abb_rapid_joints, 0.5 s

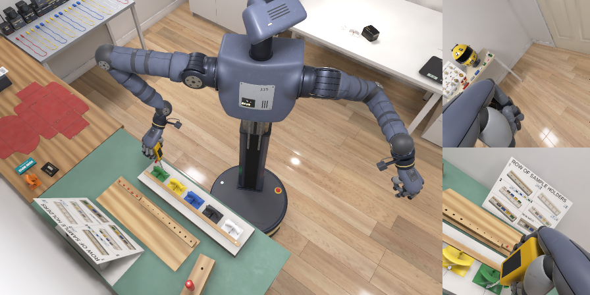R joints -4 99 -86 133 -45 -64 153, 195 -426 222, 14 4 -99, 87 -49 10, 34, tips 0 18 122, 21 65 125, 6 70 126, -13 70 122, -28 87 110. L joints -44 42 53 125 40 -75 35, 301 565 344, 0 0 -100, -75 -67 0, 0, tips 21 -44 80, 18 -47 124, 6 -44 74, -10 -40 66, -22 -38 60. Torso joints 941. Base. Camera 897 37 1444, -53 -12 -84, -17 98 -3
T_ROB_R: MoveAbsJ [-4.0,98.5,-86.3,133.0,-44.9,-63.6,152.7], vmax, fine, tool0;
T_ROB_R: g_MoveTo 33.9;
T_ROB_R: Set_thumb [0.4,18.3,122.2];
T_ROB_R: Set_index [21.3,64.8,125.2];
T_ROB_R: Set_middle [5.9,69.5,126.3];
T_ROB_R: Set_ring [-12.7,70.4,121.8];
T_ROB_R: Set_little [-27.8,86.7,110.0];
T_ROB_L: MoveAbsJ [-44.1,41.8,52.5,124.8,40.0,-74.8,35.4], vmax, fine, tool0;
T_ROB_L: g_MoveTo 0.0;
T_ROB_L: Set_thumb [20.8,-44.1,80.3];
T_ROB_L: Set_index [17.6,-46.8,124.2];
T_ROB_L: Set_middle [6.1,-43.6,74.5];
T_ROB_L: Set_ring [-9.5,-40.4,66.3];
T_ROB_L: Set_little [-22.4,-38.5,59.8];
Set_torso [941.0];
Set_base [0.0,0.0,0.0];

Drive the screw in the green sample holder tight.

T_ROB_R: MoveAbsJ [-3.8,95.9,-86.0,130.0,-44.9,-62.7,153.1], vmax, fine, tool0;
T_ROB_R: g_MoveTo 19.3;
T_ROB_R: Set_thumb [6.1,60.0,107.4];
T_ROB_R: Set_index [20.0,42.8,116.3];
T_ROB_R: Set_middle [4.9,53.5,121.3];
T_ROB_R: Set_ring [-11.7,62.4,119.8];
T_ROB_R: Set_little [-27.8,87.1,110.0];
T_ROB_L: MoveAbsJ [-44.0,42.0,52.3,125.1,39.8,-75.1,35.8], vmax, fine, tool0;
T_ROB_L: Set_thumb [21.6,-44.4,80.4];
T_ROB_L: Set_index [16.9,-48.6,125.2];
T_ROB_L: Set_middle [6.0,-43.2,74.0];
T_ROB_L: Set_ring [-9.7,-39.8,66.7];
T_ROB_L: Set_little [-22.5,-38.9,60.3];
